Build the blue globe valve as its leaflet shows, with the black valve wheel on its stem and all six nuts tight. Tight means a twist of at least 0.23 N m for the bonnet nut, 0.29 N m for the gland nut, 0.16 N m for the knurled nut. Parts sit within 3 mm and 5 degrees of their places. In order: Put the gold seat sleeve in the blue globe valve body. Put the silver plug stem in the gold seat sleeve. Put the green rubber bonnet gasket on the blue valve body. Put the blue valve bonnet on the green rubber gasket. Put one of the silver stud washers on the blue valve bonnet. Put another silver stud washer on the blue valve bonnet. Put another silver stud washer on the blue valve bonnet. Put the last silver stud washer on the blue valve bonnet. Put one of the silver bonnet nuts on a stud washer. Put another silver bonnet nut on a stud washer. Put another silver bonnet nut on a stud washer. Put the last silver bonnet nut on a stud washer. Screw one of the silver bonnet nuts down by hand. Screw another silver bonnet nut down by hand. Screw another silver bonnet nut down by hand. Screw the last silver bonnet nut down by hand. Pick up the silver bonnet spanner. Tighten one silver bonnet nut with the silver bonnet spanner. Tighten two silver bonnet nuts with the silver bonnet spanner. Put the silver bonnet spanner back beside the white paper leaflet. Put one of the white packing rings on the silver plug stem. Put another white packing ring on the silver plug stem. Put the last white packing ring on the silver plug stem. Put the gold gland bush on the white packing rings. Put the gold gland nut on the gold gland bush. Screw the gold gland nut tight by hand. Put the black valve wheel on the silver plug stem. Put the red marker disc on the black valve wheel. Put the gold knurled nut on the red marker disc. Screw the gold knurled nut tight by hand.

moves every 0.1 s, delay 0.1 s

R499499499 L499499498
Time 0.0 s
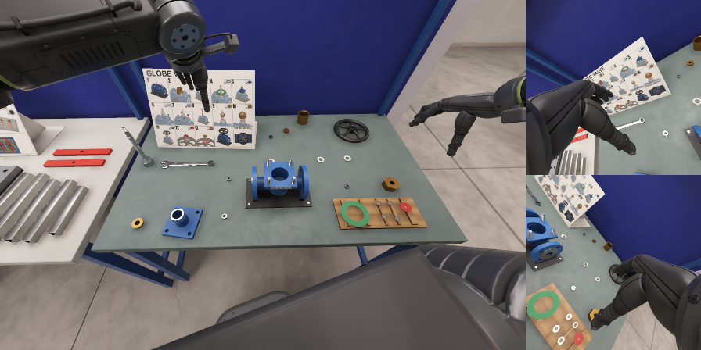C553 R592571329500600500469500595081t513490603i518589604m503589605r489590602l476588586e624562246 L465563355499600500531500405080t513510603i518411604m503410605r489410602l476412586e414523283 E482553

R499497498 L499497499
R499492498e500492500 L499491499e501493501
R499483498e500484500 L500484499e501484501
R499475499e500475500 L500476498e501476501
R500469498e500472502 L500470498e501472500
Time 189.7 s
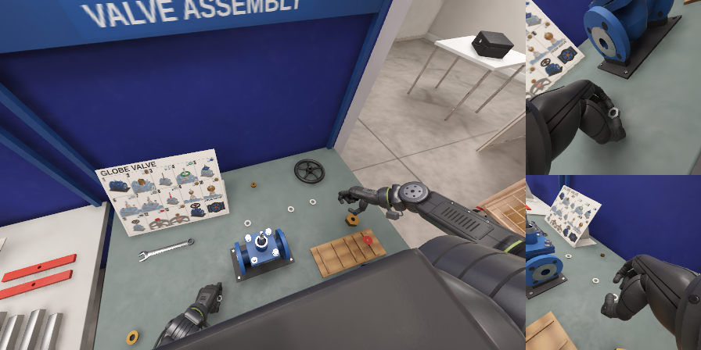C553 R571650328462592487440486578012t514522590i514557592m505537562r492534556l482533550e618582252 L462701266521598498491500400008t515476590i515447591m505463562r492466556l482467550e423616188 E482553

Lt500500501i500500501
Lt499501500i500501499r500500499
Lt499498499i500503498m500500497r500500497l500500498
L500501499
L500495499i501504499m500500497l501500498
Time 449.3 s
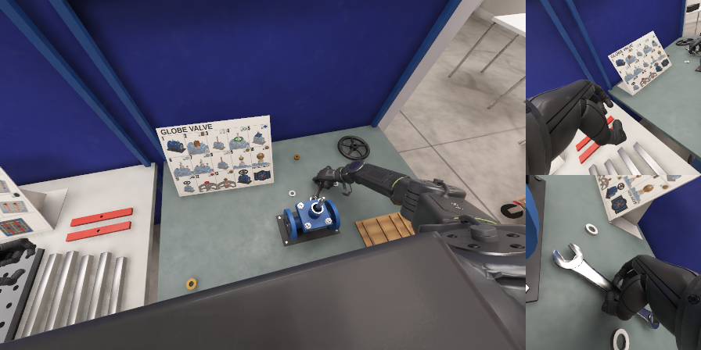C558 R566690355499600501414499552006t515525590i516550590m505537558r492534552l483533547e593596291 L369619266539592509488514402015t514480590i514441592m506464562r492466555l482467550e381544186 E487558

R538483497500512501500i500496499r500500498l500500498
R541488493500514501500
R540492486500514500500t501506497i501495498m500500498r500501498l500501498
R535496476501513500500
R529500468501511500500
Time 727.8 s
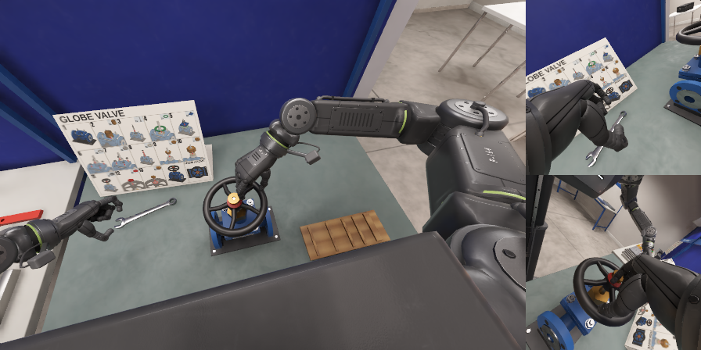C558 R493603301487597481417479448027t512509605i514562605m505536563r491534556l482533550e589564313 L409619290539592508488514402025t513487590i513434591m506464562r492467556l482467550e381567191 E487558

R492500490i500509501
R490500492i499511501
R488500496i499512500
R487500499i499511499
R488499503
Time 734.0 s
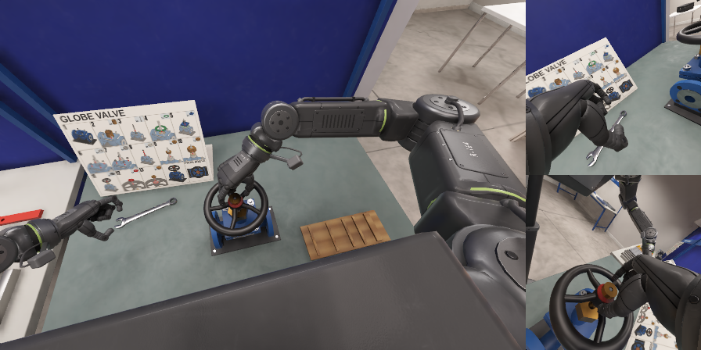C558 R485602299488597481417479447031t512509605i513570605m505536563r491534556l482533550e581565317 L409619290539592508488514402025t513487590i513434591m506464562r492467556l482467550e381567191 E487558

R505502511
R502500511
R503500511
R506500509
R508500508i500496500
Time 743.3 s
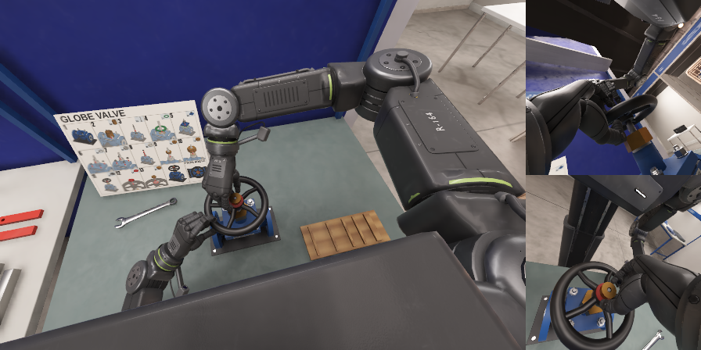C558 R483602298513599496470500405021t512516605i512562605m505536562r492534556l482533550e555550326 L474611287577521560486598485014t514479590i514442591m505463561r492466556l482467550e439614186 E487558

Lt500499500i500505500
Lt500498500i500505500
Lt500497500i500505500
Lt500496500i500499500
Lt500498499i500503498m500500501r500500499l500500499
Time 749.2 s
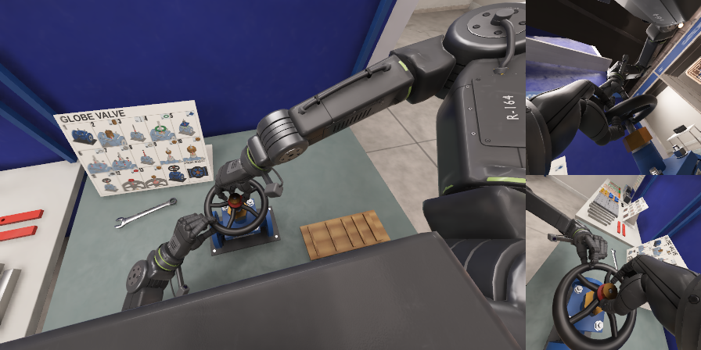C558 R483603298499599485400501509020t513516604i513562605m506536562r492534554l482534549e576535320 L474611287577521560486598484006t514475590i515449591m505462553r491465547l482465543e439614187 E487558

R500500499501475500500l500499501
R499500500501460500500
R498499500500450501500
R498498499499445501500
R499498497498444501500
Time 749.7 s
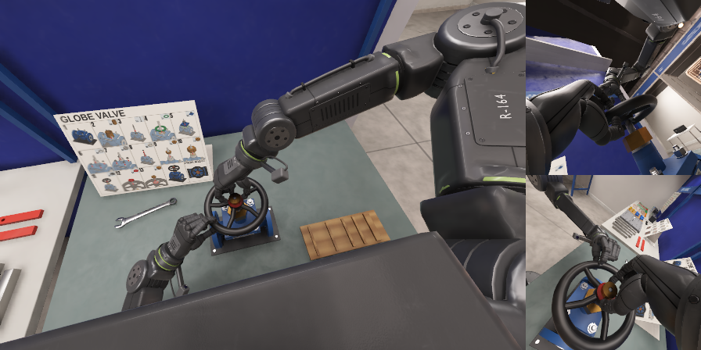C558 R483603299506599488405502470020t513516604i513562605m506536562r492534555l482533550e573537322 L474611287577521560486598484006t514475590i515449591m505462553r491465547l482465543e439615187 E487558

R499499496498443501500e462524510
R499499496499444501500e456515508 Le500501501
R499499497500451501500t500504500i500497500e456502505
R500500498500468500500t500509500i500491500
Rt500503500i500497500
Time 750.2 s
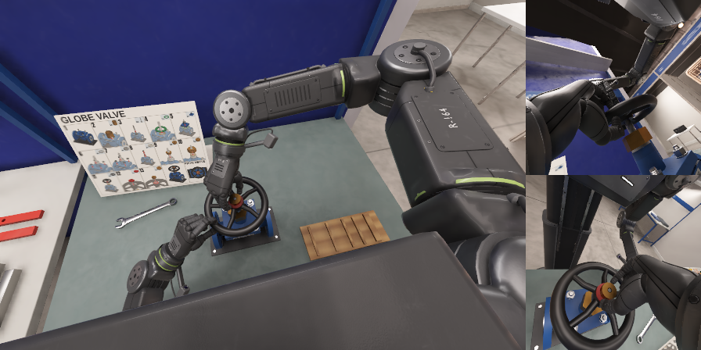C558 R483603298512599493458499409019t513517604i513561605m506536562r492534555l482533550e557547325 L474611287577521560486598484006t514475590i515449591m505462553r491465547l482465543e439614186 E487558

Rt501513497i502488497m500500499r500500499l500500499
Rt502527490i504476490m500500497r500500497l501500498
Rt504538481i506466481
Rm500500497l501500498
Rt505539480i507465480m500500497r500500498l501500498
R501499499500504500500r500500498
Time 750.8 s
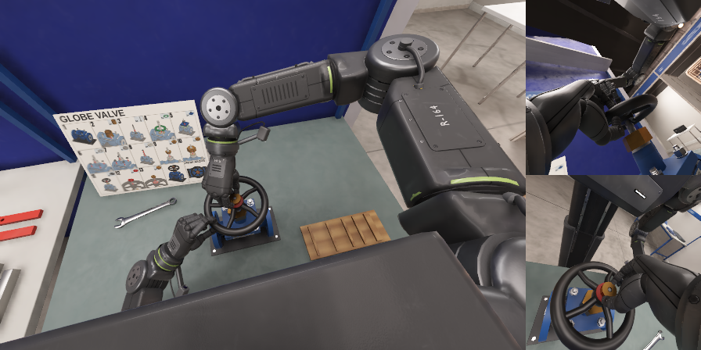C558 R483602298513599495470500405010t513523604i514555604m506536559r492534553l482533548e554545325 L474611287577521560486598484006t514475590i515449591m505462553r491465547l482465543e439614186 E487558

R501499499500512500500m500500497r500500498l500500498
R501499499500522500500t506538480r500500498l500500498
R501499499500530500500e526492497
R501500500500535500500m500500498r500501498l500501498
R501500500500537500500
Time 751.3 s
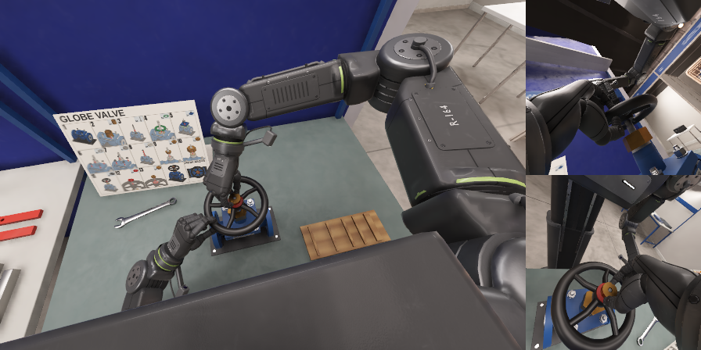C558 R483602298513599493450500414010t509523604i514555604m506536555r492534550l482533545e559544325 L474611287577521560486598484006t514475590i515449591m505462553r491465547l482465543e439614186 E487558

R500499500500537501500t513538480m500501498r500501498
R500499500500536501500
R500499501500535501500e519478493
R500499501500533500500t517538480m500501500r499501499l500501499
R500499501500532500500
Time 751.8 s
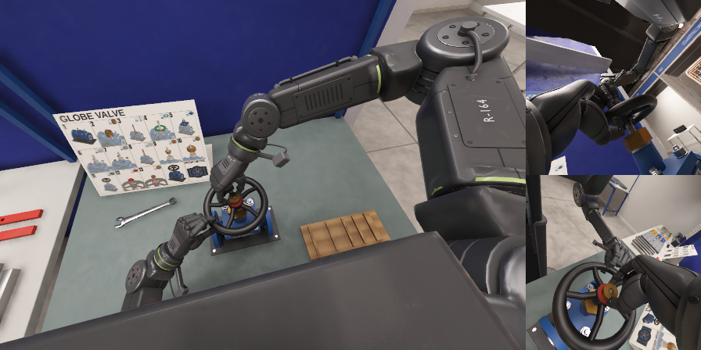C558 R483602298507599488412500453009t504524603i515554605m506537553r492535548l482534543e570538322 L474611287577521560486598484006t514475590i515449591m505462553r491465547l482465543e439614187 E487558

R501499501500529500500t520538479i505466480
R501499501500527500500e498469492
R501500501500524500500t522538478r500501500
R501499501500521500500
R502499497500516500500e501495498
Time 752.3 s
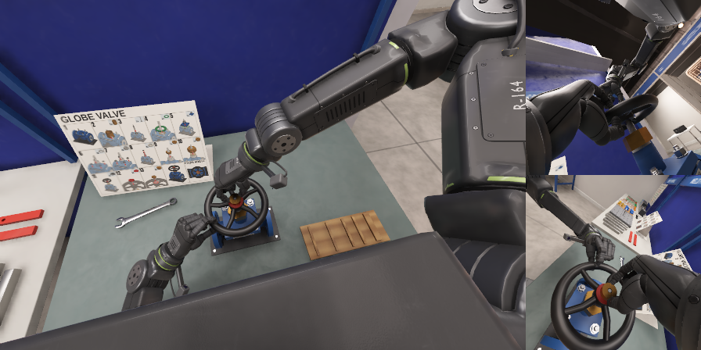C558 R483603299501599486400500494008t506525603i514553604m506538553r491536547l482535542e572526319 L474611287577521560486598484006t514475590i515449591m505462553r491465547l482465543e439614187 E487558

R502499495501511500500t518537479i507468482
hold
hold
Rt520536480i507469483
Rt520535481i507470484
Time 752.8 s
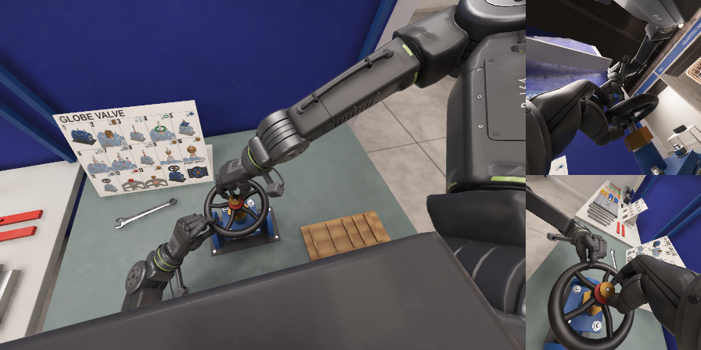C558 R484602298498599486400500509007t506526603i513553604m506538553r491536547l482535542e573525318 L474611286577521560486598484006t514474590i515449591m505462553r491465547l482465543e439614185 E487558

hold
Rt513522492i503481492
Rt503504499i501496499
Rt500499500i500501500
Rt502499500i500501500
R501500499t503499500i500501500
Rt503498500i500501500
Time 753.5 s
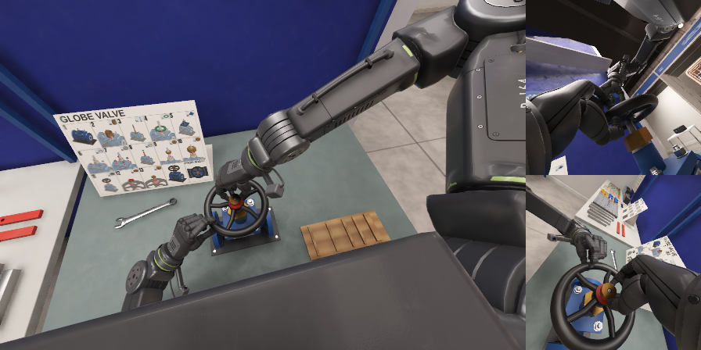C558 R483602298498599486400500509011t502523602i513556605m506538553r491536547l482535542e572526319 L474611286577521560486598485006t514475590i515449591m505462553r491465547l482465543e439614186 E487558

Rt506492501i500507500m500499503r500499502l500499502
Rt509492502m500499506r500498503l500499503
Rt510494502m500498506r500498505l500499505
Rt505499501i500500501m500500505r500500504l500500503
Rt501502500m500500504r500500502
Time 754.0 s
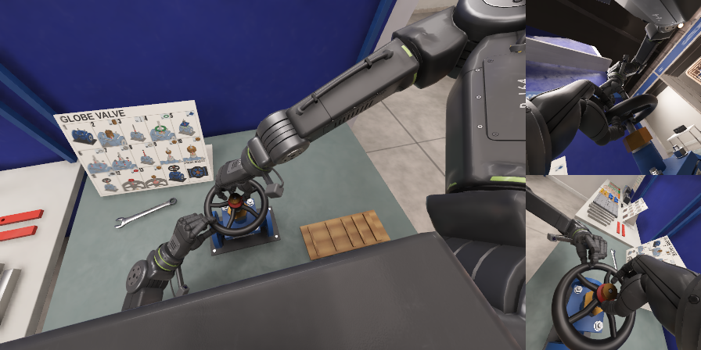C558 R483602298499599486400500509022t511515604i513563605m506537558r491534550l482534546e572526319 L474611287577521560486598485006t514475590i515449591m505462553r491465547l482465543e439614187 E487558

Ri500499500r500500502l500500501
hold
Rr500500502l501500501
Rl501500501
Rr500500501
R501500498500495500500l500500501
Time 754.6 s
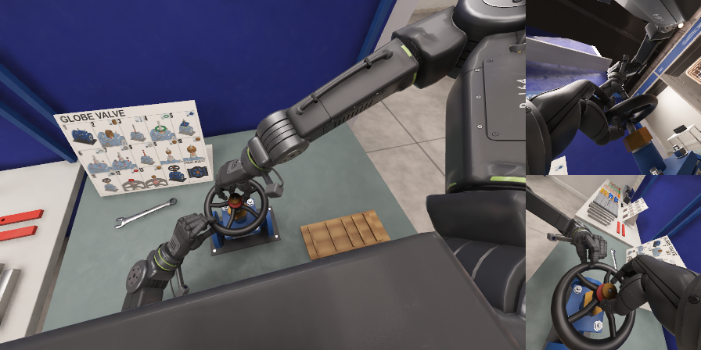C558 R483602298499599486400500509020t512516604i513562605m506537562r491534554l482534549e572526319 L474611287577521560486598484006t514475590i515449591m505462553r491465547l482465543e439614187 E487558

R501500499500483500500r500499501e490489498
R500500500500471500500e496507503
R498499501500461500500l500499501
R498499499499453501500
R500499497499447501500
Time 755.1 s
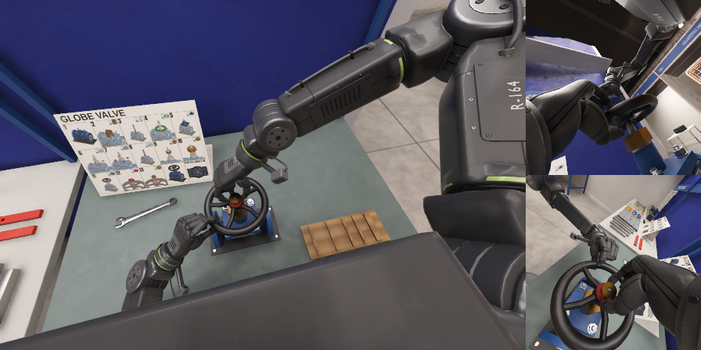C558 R483603299505599487403501474020t512516604i513562605m506537562r491533556l482533550e571528320 L474611287577521560486598484006t514475590i515449591m505462553r491465547l482465543e439614187 E487558

R500499497499444501500l501500500e473537512
R499499497499443501500
R499499497499443501500e454510507
R500500497500454500500t500505500i500495500
R500499498500472500500t500510500i500490500
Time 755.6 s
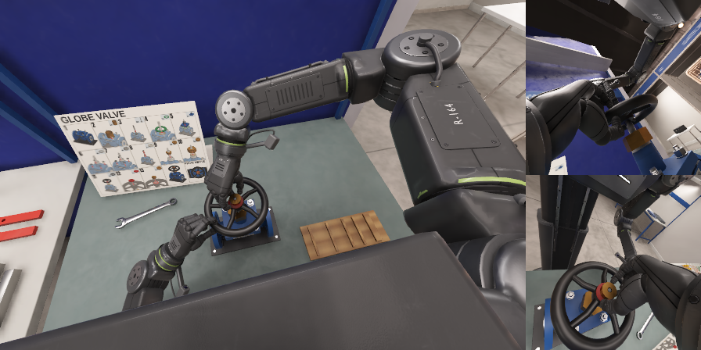C558 R483602298512599493455499411020t512517604i513561605m506537562r491533556l482533550e560543325 L474611287577521560486598484006t514474590i515449591m505462553r491465547l482465543e439614186 E487558

Rt501504500i501495500
Rt501514496i502488496m500500498r500501498l500500499
Rt503529488i505475488m500500497r500500497l500500498
Rt504538481i506466481
Rt505536482i507468482m500500497r500500498l501500498
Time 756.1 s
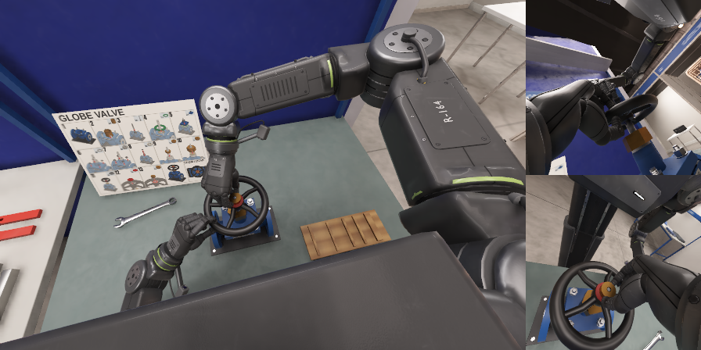C558 R483601298513599495470499405011t512522604i513554604m506537560r492534554l482533549e553542325 L474610287577521560486598484006t514474590i515449591m505462553r491465547l482465543e439614186 E487558

Rt505538480i507465480r500500498l501500498
R502499499501504500500m500500497r500500498
R502499499501512500500r500500498l500500498
R503499499500519500500
R503500499500523500500t508536481m500500498r500500498l500500498e520493498
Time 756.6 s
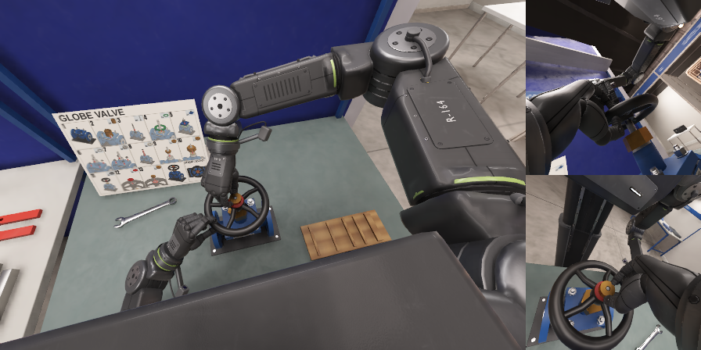C558 R483601298513599495462500407008t510525603i513554604m506537556r492533551l482533546e555542325 L474610286577521560486598484006t514475590i515449591m505462553r491465547l482465543e439614186 E487558

R503500499500524500500
R503499499500524500500
R503499498500524500500t512535481m500501498r500501499l500501499
R503499499500524500500
R503499499500523500500
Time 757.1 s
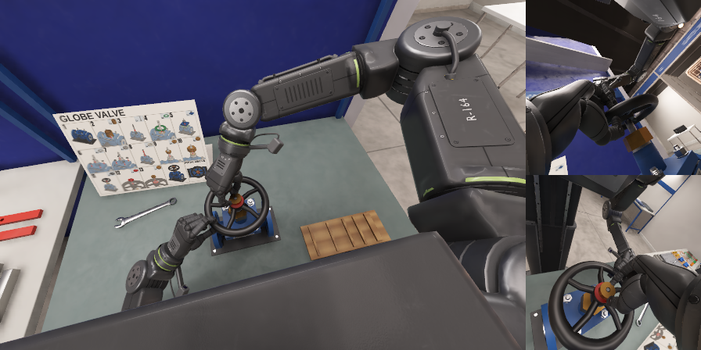C558 R483602298510599490432500426006t505526602i514553604m506537553r492534549l482534544e563540324 L474611287577521560486598485006t514475590i515449591m505462553r491465547l482465543e439614186 E487558

R503499499500522500500t517535481r500501499l500501499
R503499499500520500500e512488496
R503499499500519500500
R504499498500517500500 Lt502491497r500499500
R504499498500515500500t521533481i506468480r499501499
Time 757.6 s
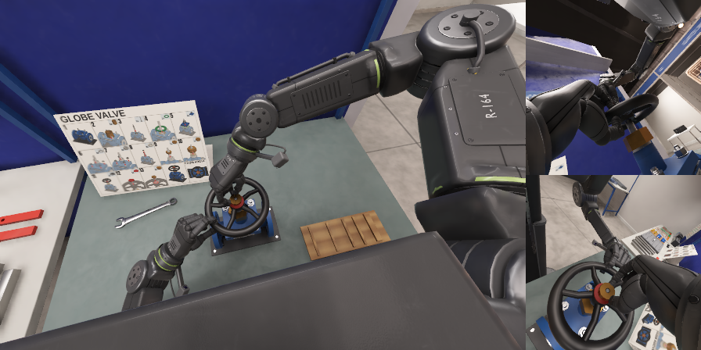C558 R483603298507599488413500451000t504532601i514550604m506538553r492535548l482535543e569536322 L474611286577521560486598485006t514475590i515449591m505462553r491465547l482465543e440614186 E487558

R506500495500512500500t511525487i506469482
R508499497501510501500t504507498i505475486r500501499e504488496
R507499498500506500500t505505499i505476488
Rt503480509i499504502m499498510r500498509l501498507
Rt502480509i499505502
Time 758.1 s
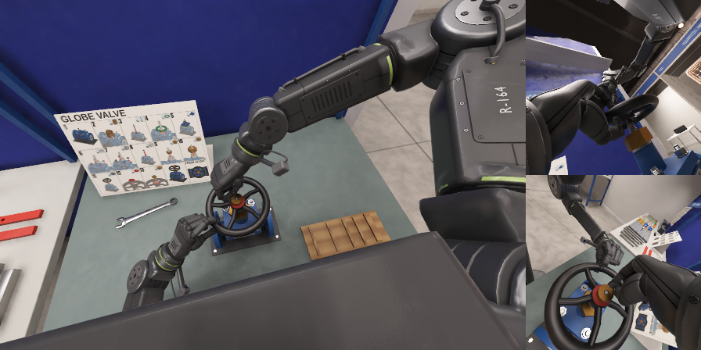C558 R483602298505599487407500464000t508548595i514547604m506538553r492536547l482535543e571531321 L474611287577521560486598485006t515475591i515449592m505462553r491464547l482465543e440614186 E487558

Rt502480509
R503500499t504476510i499501501m500500503r500500502
R503500500t507472510i500499500l500500501
Rt508468509
Rt510466508
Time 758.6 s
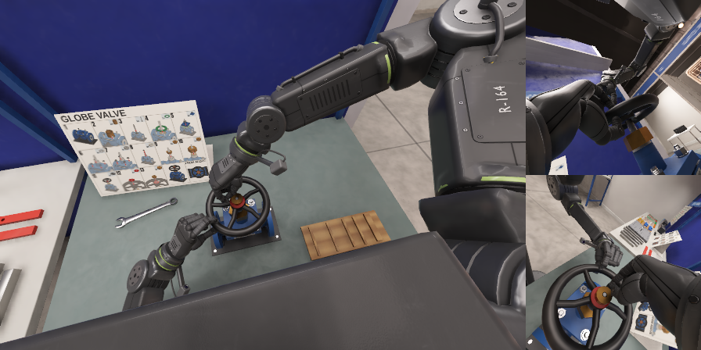C558 R482602298505599487407500464000t509545598i513552606m505536561r492534556l482533550e570531321 L475611287577521560486598485006t515475591i515449592m505462553r491464547l482465543e440614186 E487558

Rt511463508
R504499499500500500500t511460508 L503499499
Rt512458507
Rt512456505
Rt513456504
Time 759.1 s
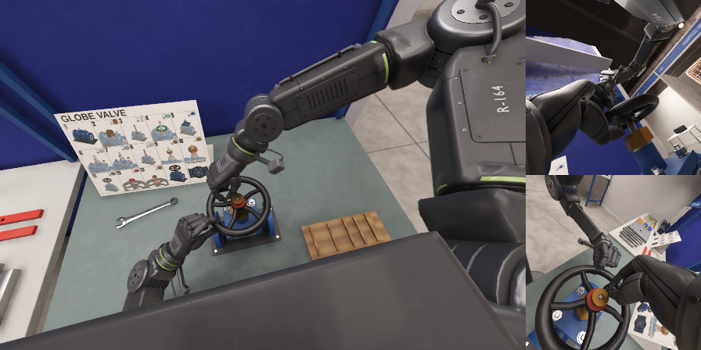C558 R481601298505599487407500464000t512539601i513551606m505536562r492534556l482533550e570531321 L475611287577521560486598485006t515475591i515449592m505462553r491464547l482465543e441614186 E487558

R509501498t513456503
hold
Rt513456502
Rt514456502
Rt514452501i499504500
Rt515447499i499509500
Rt516446498i500510500
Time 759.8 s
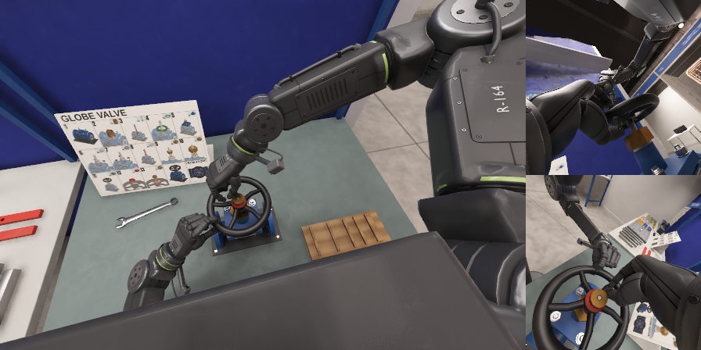C558 R481601298504599487407499464000t513537602i513553606m505536562r492534556l482533550e570531321 L475611287577521560486598485006t515475591i515449592m505462553r491464547l482465543e441614186 E487558

hold
Rt517448497
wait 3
Rt516449497
hold
Rt515450498
Rt513450498
hold
Rt512451499
Rt514451499
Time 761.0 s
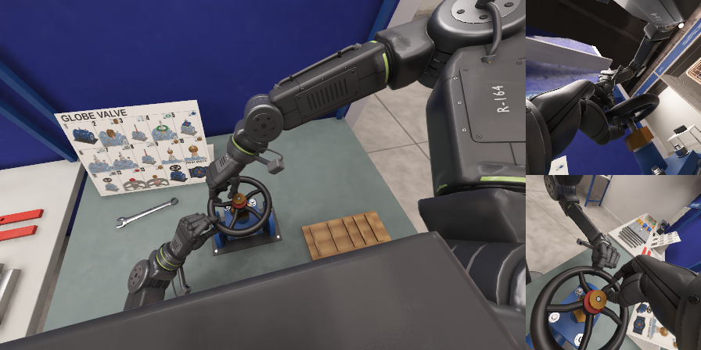C558 R481601298504599487407499464001t512535602i513562606m505536562r492534556l482533550e571531321 L476611287577520560486598485006t515474591i515449592m505462553r491464547l482465543e442614186 E487558

Rt513452499
Rt510452500
Rt509453500
hold
Rt509453500
Rt508454501
Rt507454501
Rt507455501
Rt506455501
hold
Rt505455501
Rt504456502
Rt503456502
Rt502456502
Rt501457502
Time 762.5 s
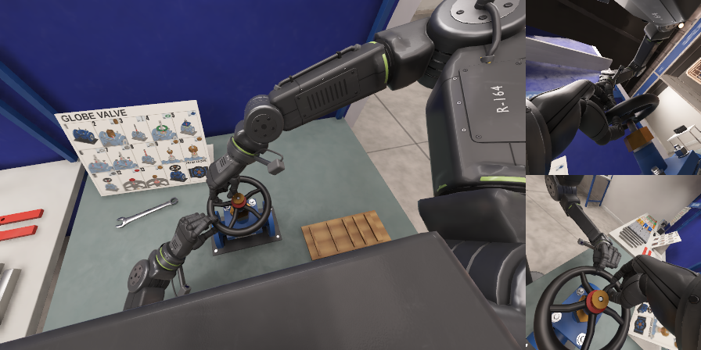C558 R481601298504599487407499464000t510537601i513562606m505536562r492534556l482533550e570531322 L475611287577521560486598485006t514474591i515449592m505462553r491464547l482465543e441615187 E487558

Rt500457502
hold
hold
Rt501457502
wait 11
Rt501456502
hold
hold
hold
hold
hold
hold
hold
hold
R507501501t503473505i499497500
R503502501t503483505i499494500
R499501500t503486505i499494500
R494501499t503491503i501493498r500500499l500500499
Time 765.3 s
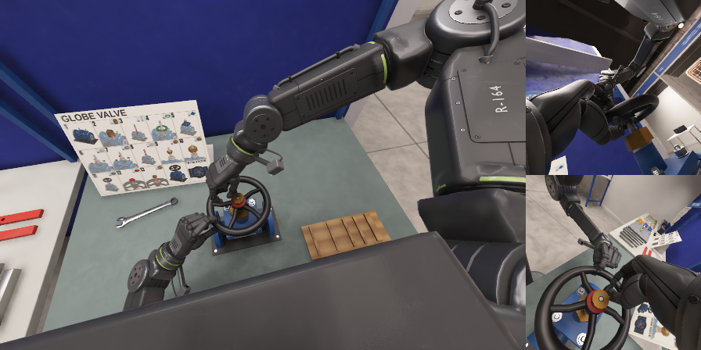C558 R480602298505599487407500464000t510538600i512559606m505536562r492534556l482533550e569531322 L475611287577521560486598485006t514474591i515449592m505462553r491464547l482465543e441615187 E487558

R491499499t502484504i501498499r500501500l501500500
R490497499t502483504r500501500l501500500
R494493499t501485503i499501501r500500501l500500501
R499489499t501484502i499504501
R506487500t501482500i499508500
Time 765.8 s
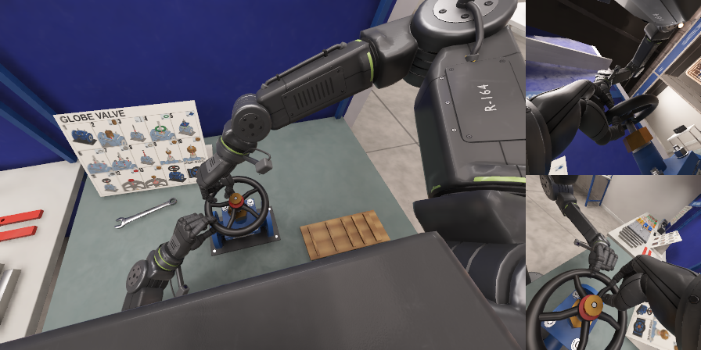C558 R476601298505599486407500464009t513524605i513555605m505536562r492534556l483533550e563531322 L474611287577521560486598484006t515474590i515449591m505462553r491464547l482465543e439614186 E487558

R511487500500499501500t501489500i500501500
R513491499500493501500t499498499i500504500r500500499l500500499e512503498
R513496499500485500500t499504499i500504500e508510501
R513500499500480500500t499504500i500504500
R513501499500478500500
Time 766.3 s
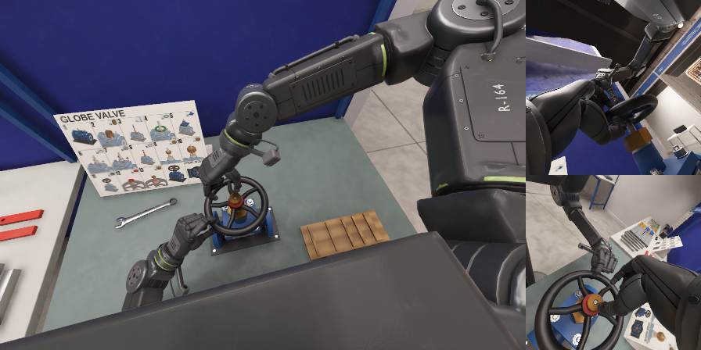C558 R479596298505599487409499457024t513512605i513562606m505536562r492534555l482533550e567531322 L474611287577521560486598485006t515475590i515449591m505462553r491464547l482465543e439614187 E487558

R513501498500477500500t500502500
R513501498500479500500
R510501498500485500500
hold
hold
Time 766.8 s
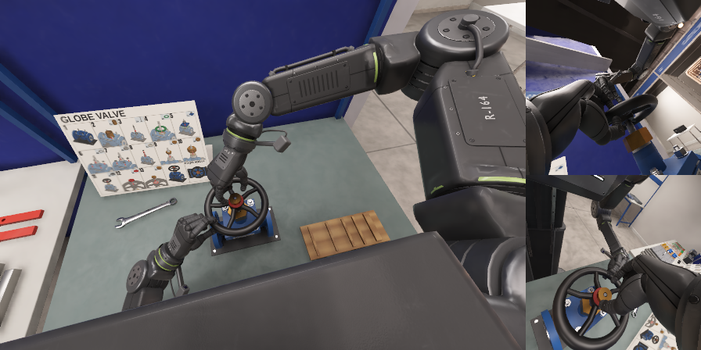C558 R484597298509599489427499432022t513515605i513563606m505536562r492534555l482533550e568538323 L474611287577521560486598484006t515475590i515449591m505462553r491464547l482465543e439614187 E487558

hold
hold
R499506500501500500500
R497512500501500499500
R496516500e491503502
R497514500
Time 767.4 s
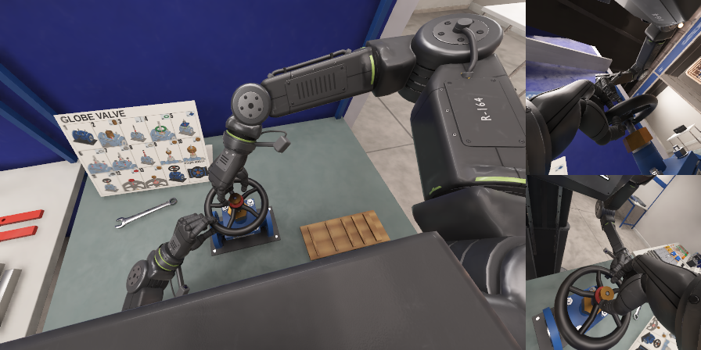C558 R484599298510599490429500430022t513515605i513563606m505536562r492534555l482533550e567539323 L474611287577521560486598485006t515475590i515449591m505462553r491464547l482465543e439614187 E487558

R499509499
R500504499
hold
hold
Rt500503500i500497500
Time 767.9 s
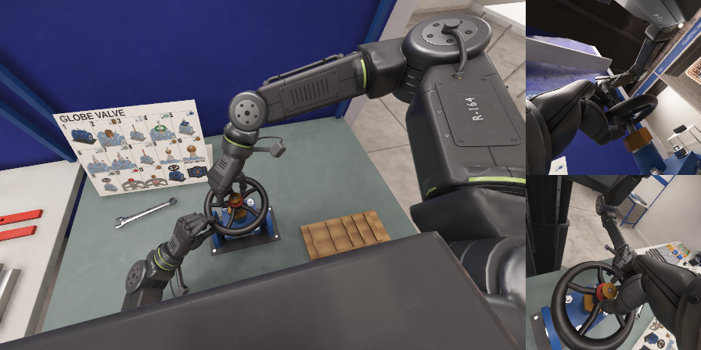C558 R483602298510599490429501430022t513515605i513563606m505536562r492534555l482533550e565539324 L474611287577521560486598484006t515475590i515449591m505462553r491464547l482465543e439614186 E487558

Rt500508500i500491500
Rt499512500i500488500
Rt500505499i501494499
Rt502517494i503484494m500500499r500500498l500500499
Rt504532486i506471485m500500497l501500498
Rt505539480i506465479r500500497
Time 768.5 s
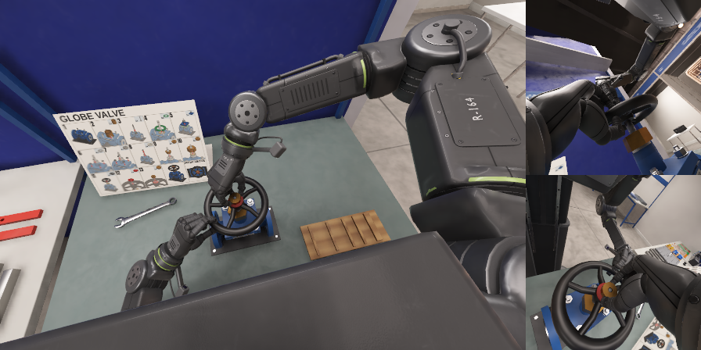C558 R483602298510599490429501430011t513522604i514555605m505536561r492534554l482533549e565539324 L474611287577521560486598484006t515475590i515449591m505462553r491464547l482465543e439614186 E487558

Rm500500497l501501498
R501499499500501500500t506539479i508464479m500500497r500500498l501500498
R501499499500506500500r500500498l500500498
R501499499500513500500m500500497r500500498l500500498
R501499499500519500500
R501499499500521501500m500500498r500500498l500500498
